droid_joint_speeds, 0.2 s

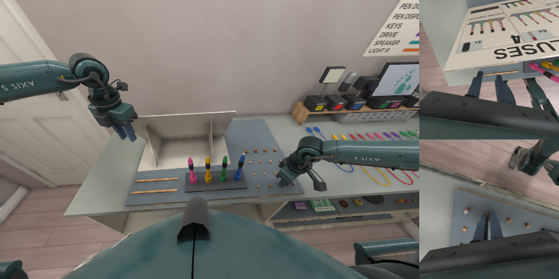R joints 90 69 -123 117 -106 62 23, 353 -319 37, 0 0 -100, -50 87 0, 8. L joints 107 50 -105 103 -81 86 -151, 462 239 233, 1 1 -100, -36 -93 -1, 28. Torso joints 408. Base. Head -4 46. Camera 110 -6 557, 70 -5 -71, -8 -100 0

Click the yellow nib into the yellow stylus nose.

[0.00, 0.00, 0.00, 0.00, 0.00, 0.00, 0.00, 1.00, 0.00, 0.00, 0.00, 0.00, 0.00, 0.00, 0.00, 0.74, 0.000, 0.000, 0.000, 0.00, 0.00, 0.00]
